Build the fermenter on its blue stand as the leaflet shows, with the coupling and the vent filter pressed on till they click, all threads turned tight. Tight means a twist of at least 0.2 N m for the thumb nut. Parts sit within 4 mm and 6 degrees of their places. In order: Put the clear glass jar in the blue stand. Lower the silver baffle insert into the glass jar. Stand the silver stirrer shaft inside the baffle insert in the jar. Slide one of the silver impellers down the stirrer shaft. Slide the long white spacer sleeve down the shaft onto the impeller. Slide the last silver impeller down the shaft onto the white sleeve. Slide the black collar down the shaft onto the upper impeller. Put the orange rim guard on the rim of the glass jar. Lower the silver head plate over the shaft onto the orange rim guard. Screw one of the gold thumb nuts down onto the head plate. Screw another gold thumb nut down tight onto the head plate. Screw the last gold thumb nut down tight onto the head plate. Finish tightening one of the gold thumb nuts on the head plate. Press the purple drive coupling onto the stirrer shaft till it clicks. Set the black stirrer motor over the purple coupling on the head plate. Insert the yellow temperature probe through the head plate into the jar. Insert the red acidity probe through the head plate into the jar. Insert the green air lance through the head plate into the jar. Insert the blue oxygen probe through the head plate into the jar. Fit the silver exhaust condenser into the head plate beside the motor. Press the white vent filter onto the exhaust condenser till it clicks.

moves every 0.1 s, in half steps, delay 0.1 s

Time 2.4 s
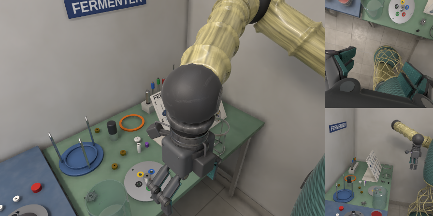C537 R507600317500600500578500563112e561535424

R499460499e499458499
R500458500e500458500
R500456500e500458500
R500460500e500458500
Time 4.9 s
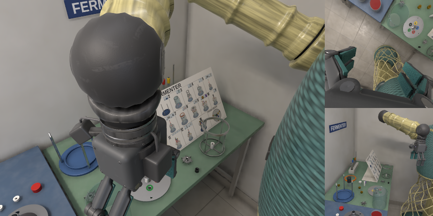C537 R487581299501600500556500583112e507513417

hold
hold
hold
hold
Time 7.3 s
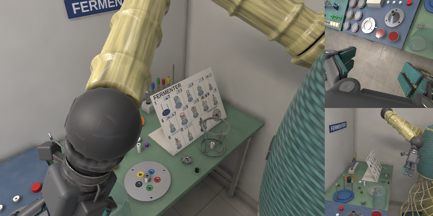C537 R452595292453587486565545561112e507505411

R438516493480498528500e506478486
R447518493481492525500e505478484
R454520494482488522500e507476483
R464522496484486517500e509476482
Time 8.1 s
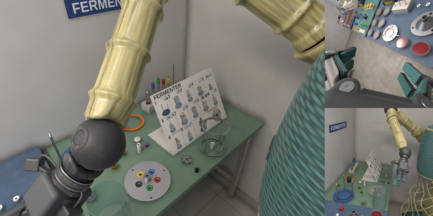C537 R434604290437566459541573555112e510495403

R508540516500472496500e506482481
R514544529505472493500e508480480
R521550541510474488500e507478479
R525552550514476484500e507478479
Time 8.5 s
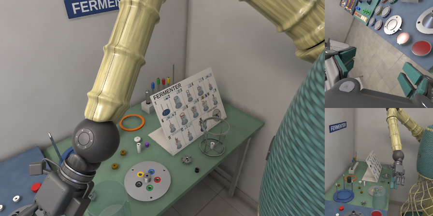C537 R436614295451569447530571564112e511491399

R528552560518478482500
R531554570521480480500e508480476
R531550580525482478500e507478474
R531546588528486479500e508480476
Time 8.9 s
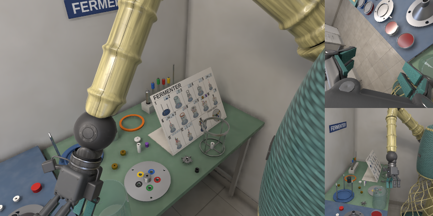C537 R441624307467579449527560575112e512487396

R528540596530488480500e506482477
R524534597530492480500e506484477
R523528598531494482500e506484477
R523524594531496482500e504486478
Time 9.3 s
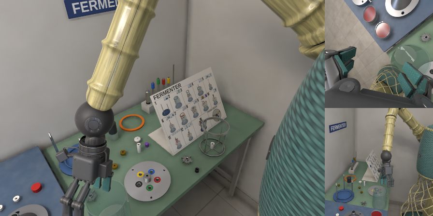C537 R448634330485593467527536589112e514484392

R518514589529496486500e505488479
R514510582528496488500e504488482
R511506571524496490500e503492483
R507502559521498492500e501494484
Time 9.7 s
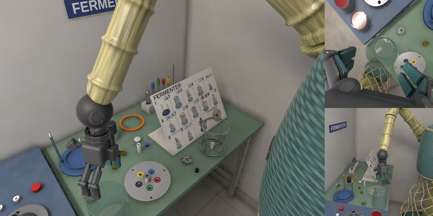C537 R452637349496599486527514595112e515482390

R504502547518498495500e500496487
R502500535514496497500e499498489
R502500526512496496500e500498491
R501498515
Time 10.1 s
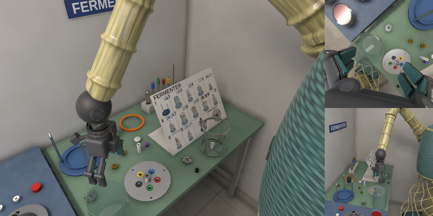C537 R453637359500600498525502597112e515481388

R501500506
hold
hold
R500502500502500499470
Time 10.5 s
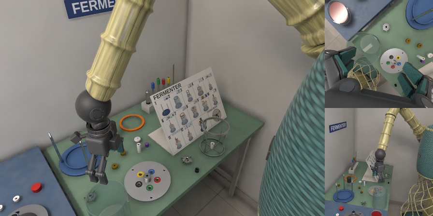C537 R453638360500600500525500597112e515481388

R500516500
R499534498500500500460
R499544498500500500460
R500546500500500500463
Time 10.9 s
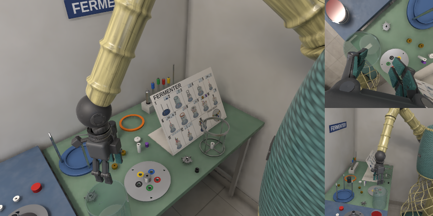C537 R453642360501600500525500597065e513483386

R500538500
R500526500
R500512500
hold
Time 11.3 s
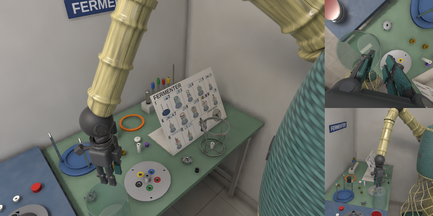C537 R453650360501600500525500597032e509488385

hold
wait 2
R504516500
R509532500500500500492
R508542498
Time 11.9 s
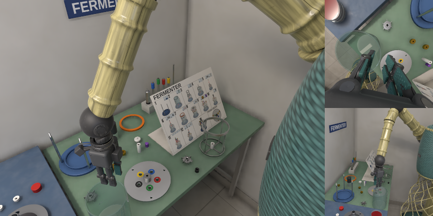C537 R453650360501600500525500597032e508489384

R502544499500500500489e479532504
R500536500e482532513
R501524502e488522513
R501512502e494510505
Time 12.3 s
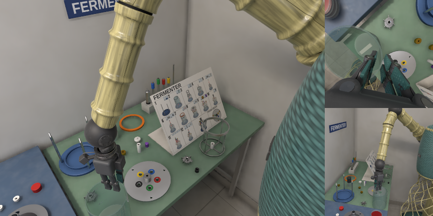C537 R454660360501600500524500597020e504496384

Re498504501
hold
R501498497500500500479
hold
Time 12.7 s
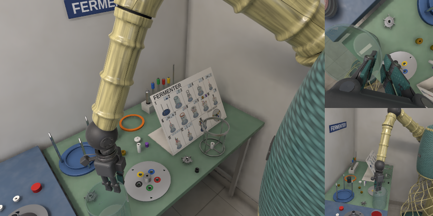C537 R454661360501600500524500597020e503497385

R500500500
R500500500
hold
hold
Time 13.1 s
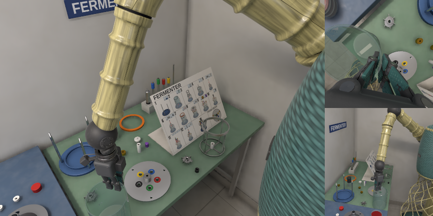C537 R454661360501600500525500597008e503497385

R497480504
R492456511
R479430526500496500500e534464546
R467410541498494501500e543464572
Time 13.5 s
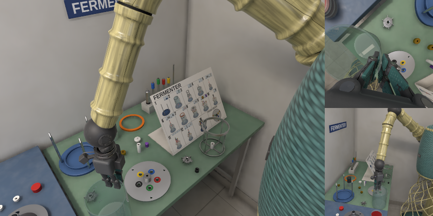C537 R453658361501600501524498597008e505494385

R455404558496492502500e547468584
R449404568497492504500e547474584
R446404570497490504500e544480579
R446404567497490504500e541486569
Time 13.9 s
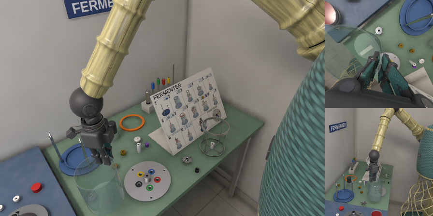C537 R445639373502600502518498598008e514488400

R446406567496492502500
R447406569496492502500
R446408570499490503500
R446414570499490503500
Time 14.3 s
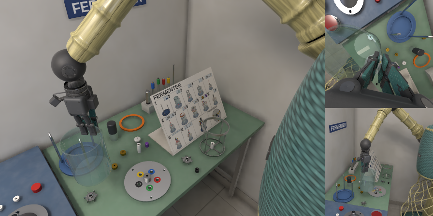C537 R433619387502600501510499599008e522485413

R442436572499490503500e507522546
R437460579499488503500
R430486591498488501500
R425496596496486502500
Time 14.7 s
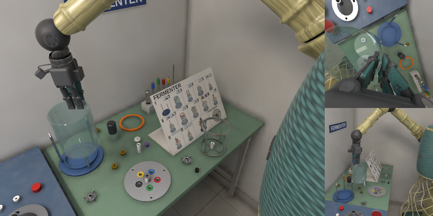C537 R420605404501600502501498600008e523489421

R424504594497486504500
R429506590499488503500e465580524
R439510575499488503500
R453516557499490503500
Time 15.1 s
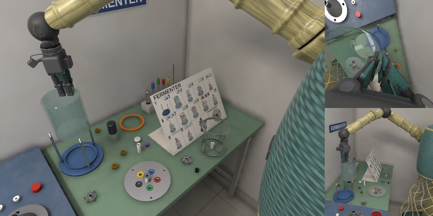C537 R404606424502600501491499600008e516505427

R471512535
R484504517498498501500
hold
R499496498
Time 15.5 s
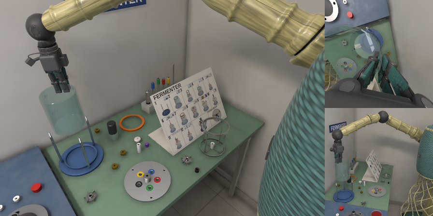C537 R396610434501600501486499599008e511515427

hold
hold
hold
R502494499496500500500
R504502498495500498500
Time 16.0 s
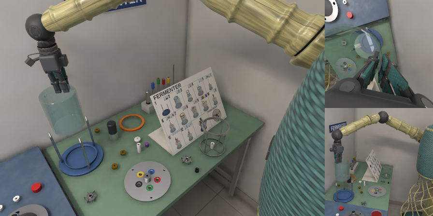C537 R396610434500600501486499599008e511515427

R505514497493500499500
R505536497
R504560498496500500500
R504580498e488546511
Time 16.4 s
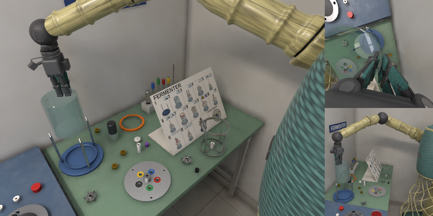C537 R397614434500600499486501599008e511518429

R501588497e483556511
R502590499e481558507
R502588499e485556505
R502586499e484558504
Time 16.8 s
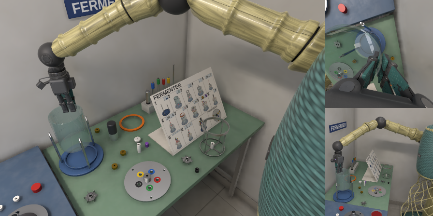C537 R397636434501600498486502599008e507528430

R502582499e486558503
R502570499e487552502
R502548499e491536500
R501528497e496524500
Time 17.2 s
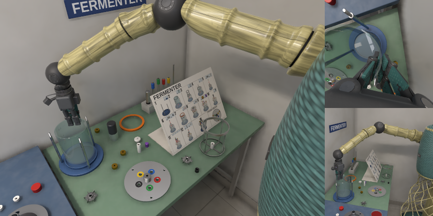C537 R397652434501600498487502599008e504540430

R503516496e497518504
R504510498e500512504
Re499506503
hold
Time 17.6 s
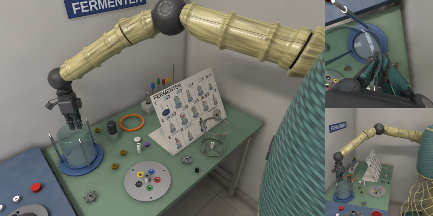C537 R397658434501600498486502599008e503544429

R501496497
hold
R499500498500500500515
hold
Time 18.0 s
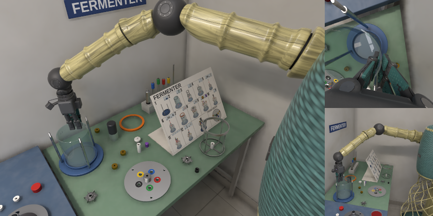C537 R397658434501600498486502599008e503544429

hold
hold
R503488501
R503466501
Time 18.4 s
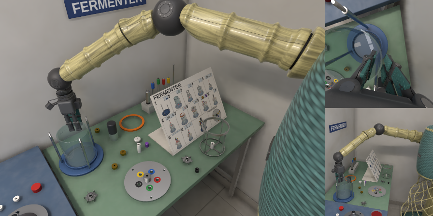C537 R397658434501600498486502599023e503544429

R506438499
R514416497e523438515
R531412500500500500503
R558428500500502500500
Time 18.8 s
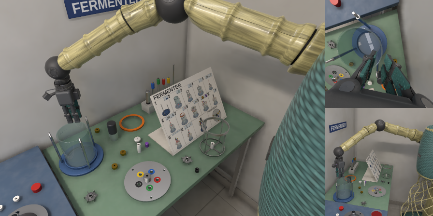C537 R399644433500600498486502599024e506535431

R589448498500504500503
R614460499499506498500
R628466501499506498503e583404541
R632470501499506498500e587414539
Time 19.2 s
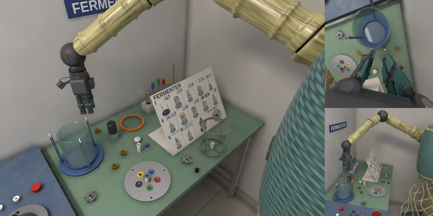C537 R416634433500600499489501599029e519514438

R634470500499506498503e590416531
R633470498501504497500e588422523
R633470498501504497504
R631470499499506498500
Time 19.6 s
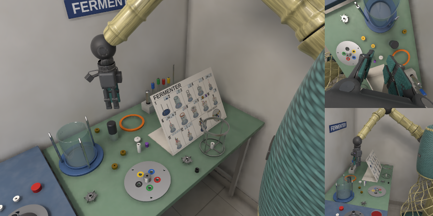C537 R448627433499600499493501600039e538495444

R631472499498506496503
R632476501498506496500e592442510
R634484500501506497503e592448510
R634494500501506497500
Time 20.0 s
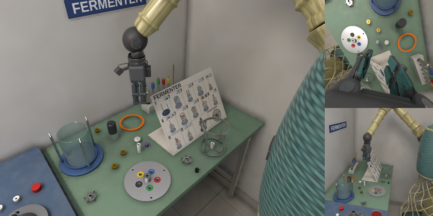C537 R476621433500600499498501600045e558480446

R631514499501506497503
R627536499499506498500
R621554500499506498500e529486499
R617564502501506497503e506494495
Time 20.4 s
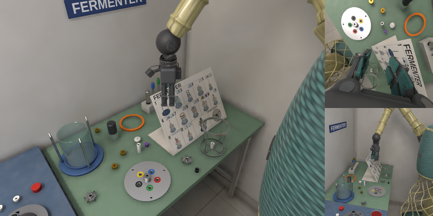C537 R504626433499600499502501600049e573471446

R614568501501504497506
R614568499501504497500
R599556497501504497500
R568536497e453498470
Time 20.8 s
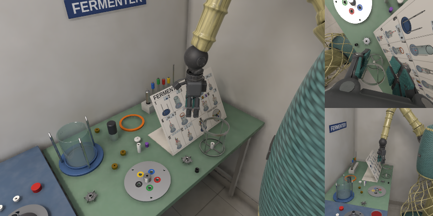C537 R529640433500600499506501600055e571470443

R545526500502502499500e462502479
R541524502e449504470
R540524500500502500503e421504446
R538522496499502498504e392508418
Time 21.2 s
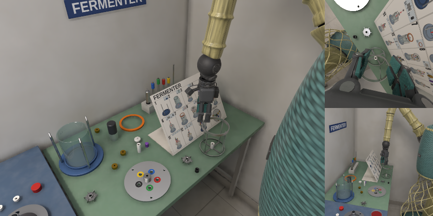C537 R539646434500600500507500600055e560470436

R542524495e374524405
R547528496502502499500e380540417
R546528502e402550444
R539522503e434542466
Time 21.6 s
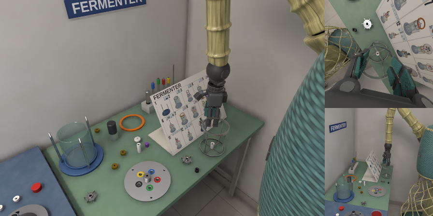C537 R549652433500600500509500600059e536475419

R525514501e460528482
R511506499e483514493
Re494504496
Re499500498
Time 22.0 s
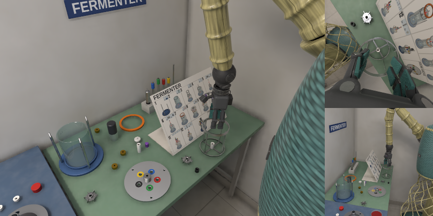C537 R553655433500600500509500600059e526481414

Re500498500
Re500500500
Re500500500
R499504498
R503522496
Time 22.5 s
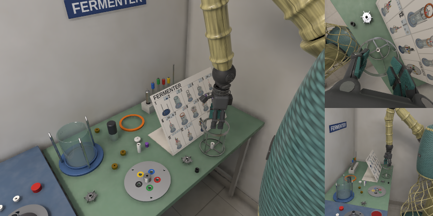C537 R553655433500600500509500600059e526481414

R502540495500498500500
R500544496
R499534498500498500526
R502516499
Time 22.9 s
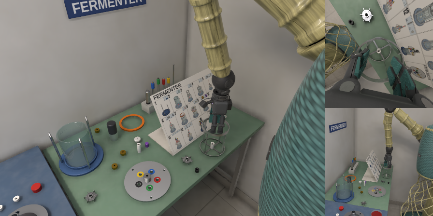C537 R553661433501600500508500600059e517491412

R502504499
hold
hold
hold
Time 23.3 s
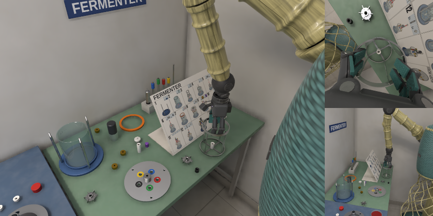C537 R554664433500600500508500600081e515494412

hold
R497476499
R490454498e550436502
R483440497e565418496
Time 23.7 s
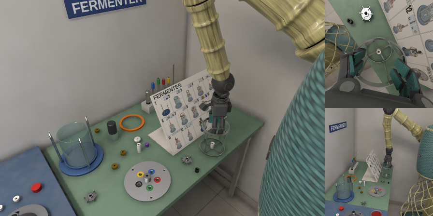C537 R553662433501600500508500600081e516492412

R479438497e586414511
R474438497e622408542
R475446499e650420577
R476456501e654444593
